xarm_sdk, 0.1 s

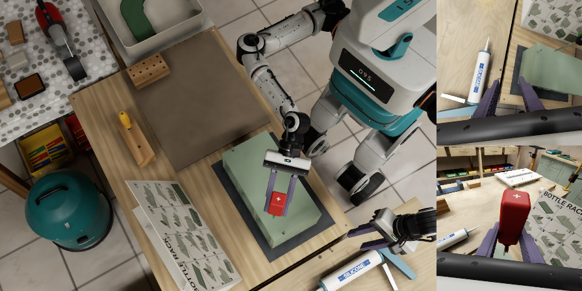R 628 111 295, 72 47 -52, 55 -84 1, 42. L 501 330 244, 34 -33 -88, 12 -92 38, 44. Base. Camera 944 314 1628, -22 -32 -92, -75 66 -5
right.set_servo_cartesian([627.8, 111.3, 295.4, 179.2, -58.9, 33.9])
right.set_gripper_position(277)
left.set_servo_cartesian([500.7, 329.7, 244.0, 156.5, -15.8, 14.0])
left.set_gripper_position(295)
base.move(0.0, 0.0, 0.0)

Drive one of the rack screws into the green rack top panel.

right.set_servo_cartesian([617.0, 151.0, 299.3, 180.1, -59.4, 36.6])
right.set_gripper_position(210)
left.set_servo_cartesian([500.7, 329.5, 244.1, 156.5, -15.8, 13.9])
